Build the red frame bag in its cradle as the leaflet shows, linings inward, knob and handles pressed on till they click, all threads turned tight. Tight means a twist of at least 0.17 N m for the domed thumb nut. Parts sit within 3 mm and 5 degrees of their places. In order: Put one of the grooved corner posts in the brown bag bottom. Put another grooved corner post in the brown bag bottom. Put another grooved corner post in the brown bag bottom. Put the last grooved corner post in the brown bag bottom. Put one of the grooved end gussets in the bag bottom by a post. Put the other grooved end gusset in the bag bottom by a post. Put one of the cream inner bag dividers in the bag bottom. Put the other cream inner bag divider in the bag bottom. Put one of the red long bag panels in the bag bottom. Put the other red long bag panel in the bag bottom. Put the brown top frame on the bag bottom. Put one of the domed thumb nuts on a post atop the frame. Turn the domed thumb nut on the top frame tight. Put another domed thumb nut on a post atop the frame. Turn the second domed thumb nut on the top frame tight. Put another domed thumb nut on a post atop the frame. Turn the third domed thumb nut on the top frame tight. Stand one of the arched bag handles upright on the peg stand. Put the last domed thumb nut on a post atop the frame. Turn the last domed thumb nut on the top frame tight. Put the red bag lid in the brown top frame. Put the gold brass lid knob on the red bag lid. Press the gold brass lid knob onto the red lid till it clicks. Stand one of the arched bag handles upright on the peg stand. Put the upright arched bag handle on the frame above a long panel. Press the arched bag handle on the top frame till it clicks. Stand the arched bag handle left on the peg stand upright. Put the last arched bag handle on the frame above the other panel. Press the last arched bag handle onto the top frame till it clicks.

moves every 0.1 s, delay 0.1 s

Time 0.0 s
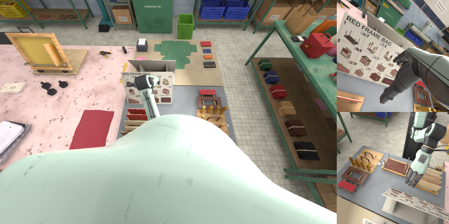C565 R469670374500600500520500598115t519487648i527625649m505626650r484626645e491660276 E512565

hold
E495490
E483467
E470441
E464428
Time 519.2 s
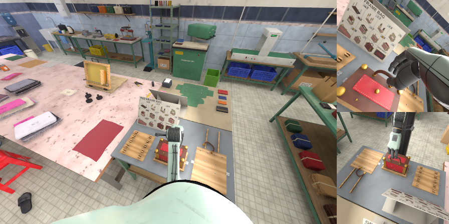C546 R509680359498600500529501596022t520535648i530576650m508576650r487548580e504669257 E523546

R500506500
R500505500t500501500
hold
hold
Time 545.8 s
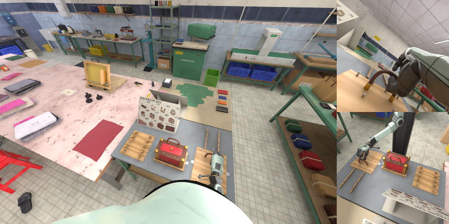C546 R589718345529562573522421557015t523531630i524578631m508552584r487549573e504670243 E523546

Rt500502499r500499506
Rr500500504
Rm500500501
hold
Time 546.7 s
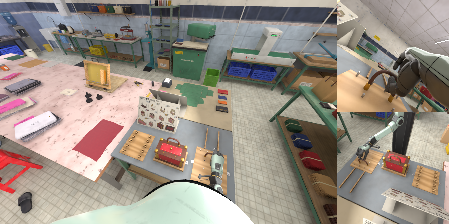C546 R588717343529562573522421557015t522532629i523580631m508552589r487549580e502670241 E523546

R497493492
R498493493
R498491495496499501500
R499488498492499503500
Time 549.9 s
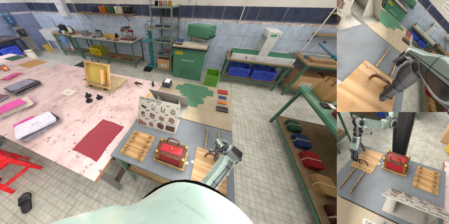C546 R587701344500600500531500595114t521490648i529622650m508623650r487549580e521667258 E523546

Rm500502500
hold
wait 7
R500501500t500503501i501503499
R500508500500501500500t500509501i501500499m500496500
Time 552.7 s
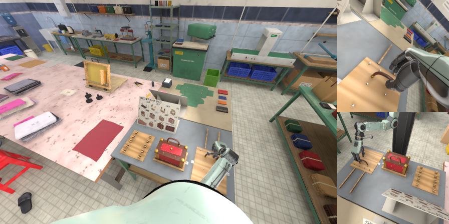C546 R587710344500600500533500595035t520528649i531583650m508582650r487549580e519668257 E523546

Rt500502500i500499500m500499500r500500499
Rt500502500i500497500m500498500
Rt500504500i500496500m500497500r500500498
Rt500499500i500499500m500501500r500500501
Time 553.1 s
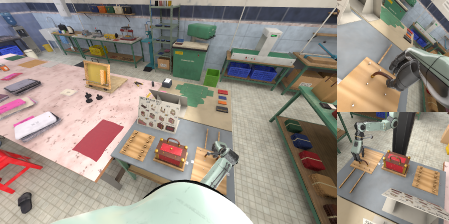C546 R587710344500600500533500595030t520532648i531581650m508580650r487549579e519668257 E523546

Rt500499500m500501500
hold
Ri500501500
R500501500t500501500i500498500m500499500
R501508500t500504500i500495500m500495500
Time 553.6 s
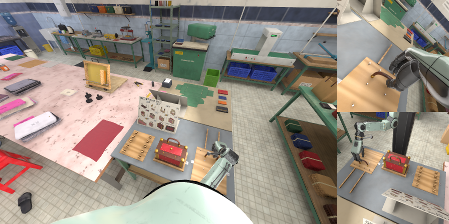C546 R587710344500600500533500595031t519531648i531581650m508581650r487549580e519668257 E523546

R502514500
R501515500t500504500i500495500m500495500
R500512500t500504500i500495500m500495500
R499506500i500495500m500495500
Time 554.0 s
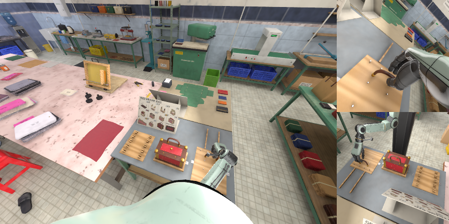C546 R588716344500600500533500595020t520536648i531574650m508575650r487549580e519668256 E523546

R500502500t500503500i500495500m500495500
Rt500504500i500495500m500495500
Rt500504500i500495500m500495500
Rt500504500i500494500m500495500
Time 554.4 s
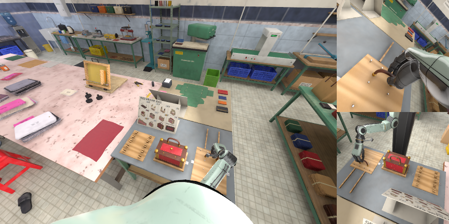C546 R588716344500600500533500595010t520540649i531568650m508569650r487549580e519668256 E523546

Rt500499500i500498500m500495500
R500498500t500503499i499498499m500499499
R500492500t501509497i499497498m500498498r500500497
R499483500t501514496i499495498m500498498r500500496
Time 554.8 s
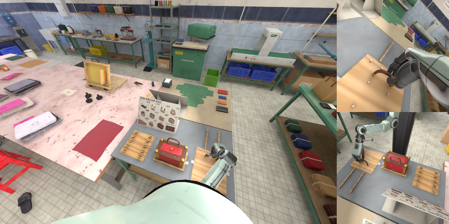C546 R588715344500600500533500595009t520539649i531567650m508567650r487549579e519668256 E523546

R495475500m499496498
R488468499m499495498r500500497
R476463497t501510497i499494498r500500497
R464460497r500500497
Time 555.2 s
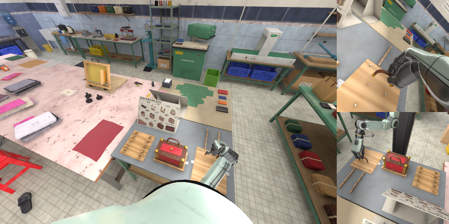C546 R582701343501600500533499595007t520541648i531567650m508568650r487549575e517668255 E523546

R457461496r500500497
R454462496499500501500r500501497
R452465495
R451467496499501501500r500501497
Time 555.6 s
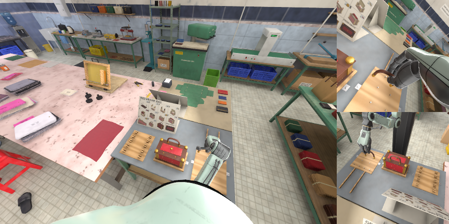C546 R562684342501600500533499594007t520541648i531567650m508568650r487549571e511670252 E523546

R448471495
R446475495
R445481495r500501498
R445486495
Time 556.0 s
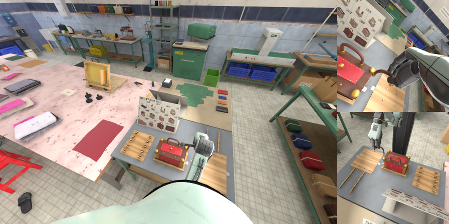C546 R539673339501600500534500594007t520541648i531567650m508568650r487550568e506670248 E523546

R448491495
R450496495500500501500
R452499496
R453501496
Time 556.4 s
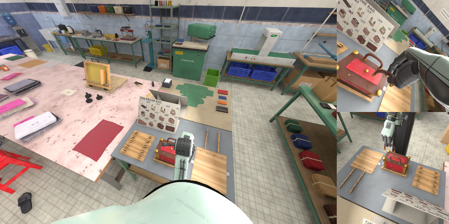C546 R517671337501600500534499594007t520541648i531567650m508568650r487551567e503670243 E523546

R455502496
R466506497499501501500
R478510498
R489512499
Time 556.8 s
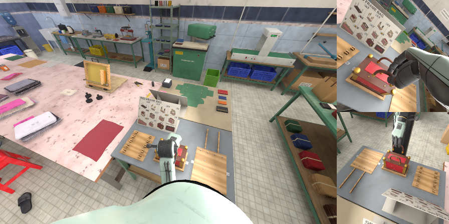C546 R502673336501600499536500593007t520541648i531567650m508568650r487551567e504670241 E523546

R497511499
hold
R500502500
hold
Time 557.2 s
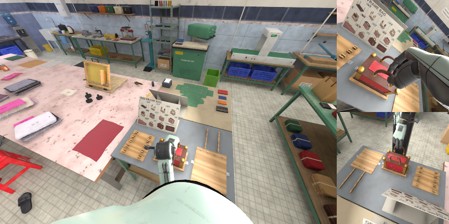C546 R501676336501600499535500594007t520541648i531567650m508568650r487551567e504670239 E523546

hold
hold
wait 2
R501503501
R501506502501501501500
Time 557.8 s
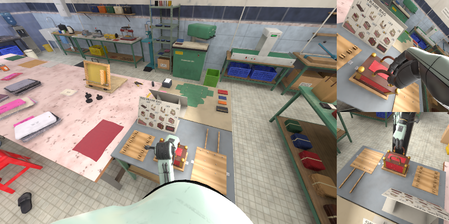C546 R501677336501600499535501594007t520541648i531567650m508568650r487551567e504670238 E523546

R501507502
R501507502
R501507501
R500506500
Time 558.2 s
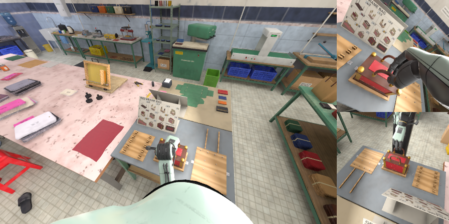C546 R501680337500600500536500593007t520541648i531567650m508568650r487551567e504670236 E523546

R500506500
R500506500
hold
hold
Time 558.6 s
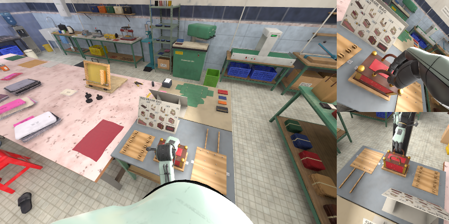C546 R501682337500600500536500593007t520541648i531567650m508568650r487551567e504670234 E523546

R500500500
hold
Rt501508498i499495498m500496498r500501500
R500499500t500503499i500498499m500499499
R500498500t500499500i500501500m500501500r500499500
R500498500r500499500
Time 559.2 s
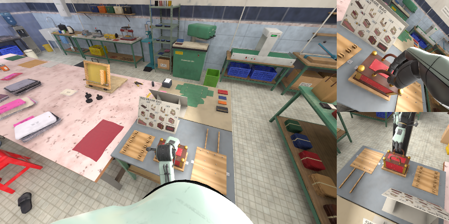C546 R501682337500600500536500593009t520540648i531567650m508568650r487551567e504670235 E523546

R500498500t500499500i500501500m500501500
R499495499i500501500m500501500
R499492499t500497500i500503500m500503500
R499493499
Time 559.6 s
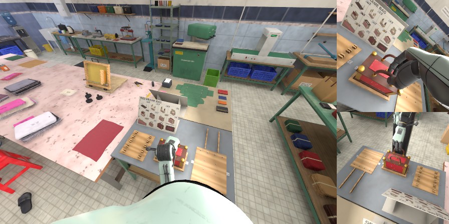C546 R501680337500600500536500593012t519539648i531569650m508570650r487550567e504670236 E523546

R500496500t500498500i500503500m500503500r500500502
R500498500i500504500m500503500r500499506
Rt500501500r500498509
Rt500502500r500498508
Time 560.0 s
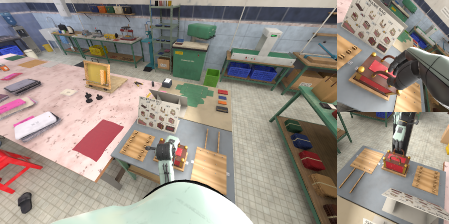C546 R501679337500600500536500593018t519537648i531573650m508574650r487549573e504670236 E523546

Rr500499506
Ri499498500m500498500r500500504
R501499500t500504500i499494500m500495500
hold
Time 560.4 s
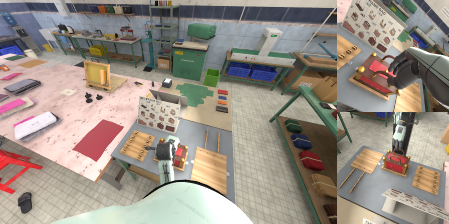C546 R501679337500600500536500593014t519539648i531572650m508572650r487548579e504670237 E523546

R500499500t500504500i500494500m500495500
R499498500t500504500i500494500m500495500
R500498500i500494500m500495500
R500498500t500503501i500495500m500495500
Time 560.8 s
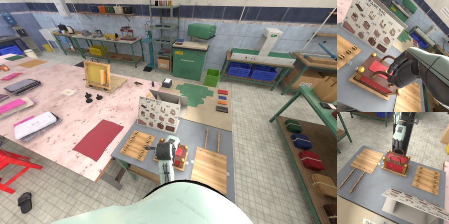C546 R501678337500600500536500593002t520544648i531565650m508566650r487548580e504670237 E523546

R500499500t500504500m500496500
R500501500t500504500
R500504500t500502499i500499499
R500507500t500506498i499495498m500497498r500500499
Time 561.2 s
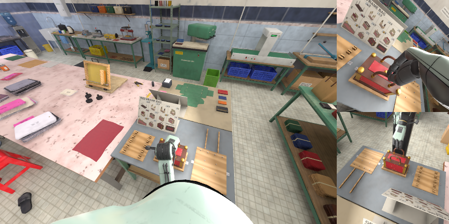C546 R501678337500600501536500593000t520547649i531562650m508562649r487548580e504670237 E523546

R500511499m500498499r500500498
R500514499r500500497
R499516498
R499518498
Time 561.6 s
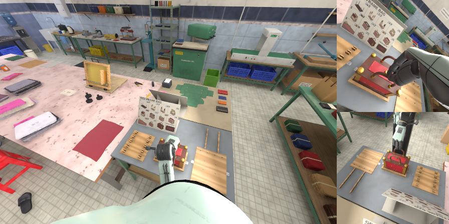C546 R501679338500600502536498593000t519548648i530560649m508560647r487548577e504670237 E523546

R500518498
hold
hold
R499518497
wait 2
R500512497m500500502
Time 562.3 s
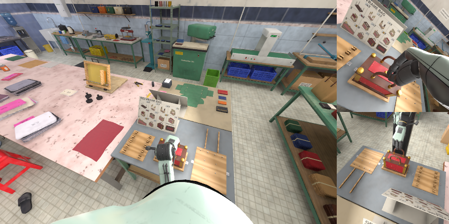C546 R501679338500600502536498593000t519548648i530560649m508560647r487548577e504670237 E523546

R500506497t501501499i500502500m500504502
R500504498t500494501i501509501m500511503r500500502
R500502498t500488501i502515502m500515503r500500503
Rt500487501i501514500m500514502
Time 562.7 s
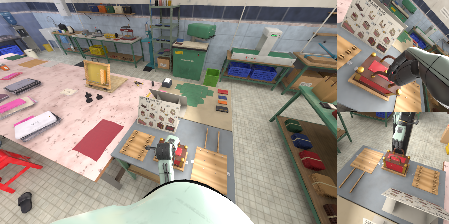C546 R501679337500600500536500593000t520547648i531564650m508566649r487548577e504670236 E523546

R500502499t500490500i499509499
R500504500t500497500i499503499m500502500
R500506500
R500506500
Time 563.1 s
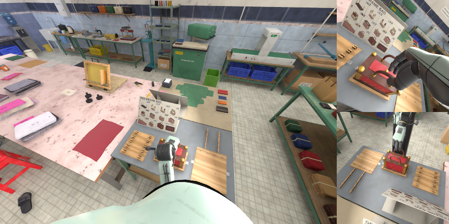C546 R501680337500600500536500593022t519535649i531576650m508577650r487548579e504670235 E523546

R500505500
R500503500
hold
hold
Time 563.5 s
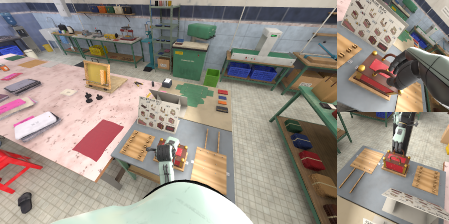C546 R501682337500600500536500593021t519536649i531576650m508576650r487548579e504670234 E523546

Rt500503500i500498500m500498500
Rt500506500i500495500m500495500
Rt500506500
Rt500505500i500495500m500495500
Rt500505500i500495500m500495500
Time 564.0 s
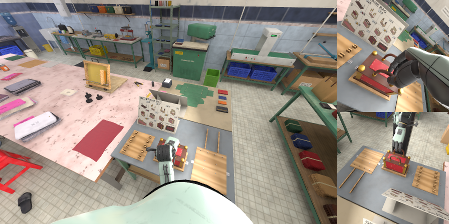C546 R501682337500600500536500593011t520541649i531571650m508571650r487548579e504670234 E523546

Rt500500499i500495500m500495500
Rt500502499i500499499m500499499
Rt500506498i499498499m500498498r500500499
Rt501512497i499497498m500497498r500500497
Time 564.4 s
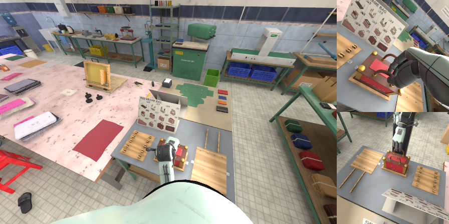C546 R501682337500600500536500593009t519541649i531569650m508569650r487548579e504670234 E523546

Rt501514496i499495498m500495498r500500496
hold
R500499501t501511497r500500497
R500498501r500500497
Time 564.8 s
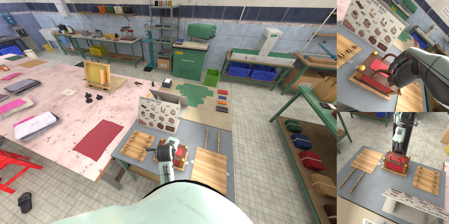C546 R501682337500600500536500593007t519543649i531569650m508569650r487548575e504670234 E523546

Rr500500497
R500497500r500501497
Rr500501497
R500496500
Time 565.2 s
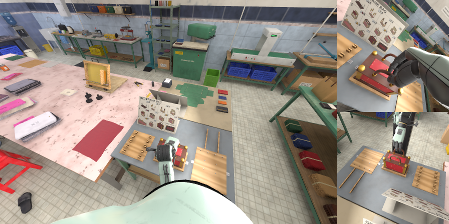C546 R501682336500600500536500593008t519543649i531569650m508570650r487549571e504670234 E523546

Rr500501497
R500497500
hold
Rm499494497r500502499
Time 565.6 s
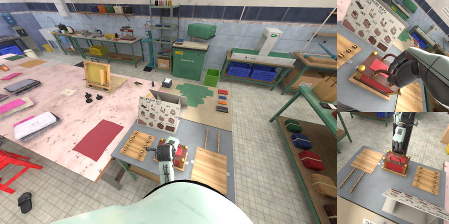C546 R501682337500600500536500593008t519543649i531569650m508570650r487551568e504670234 E523546

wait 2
R500499500t501506498i499497499m500497498r500499500
R500500500t501500500i500501500m501500500
Rt500499500m500501500
R500499500
R500498500t500500499i500501500m500502500
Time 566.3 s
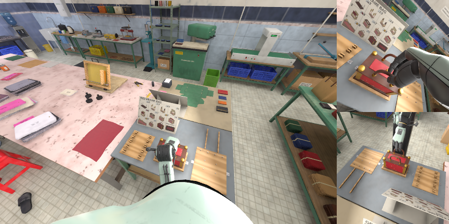C546 R501682337500600500536500593011t520541649i531570650m508570650r487551568e504670235 E523546

Rt500499500i500502500
Rt500495500i500505500m500506500r500500501
Rt500491500i500509500m500508500r500498506
Rt500491500i500510501m500509500r500499506
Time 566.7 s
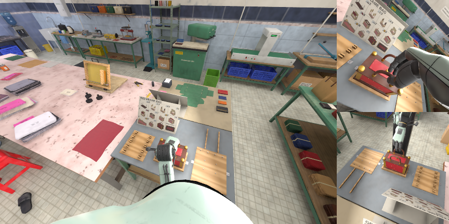C546 R501681337500600500536500593017t519538649i531573650m508574650r487551568e504670235 E523546

Rr500499507
Ri500503500r500499506
R500499500t500501500i500499500m500499500r500499505
R500492500t500498500i500502500m500503500
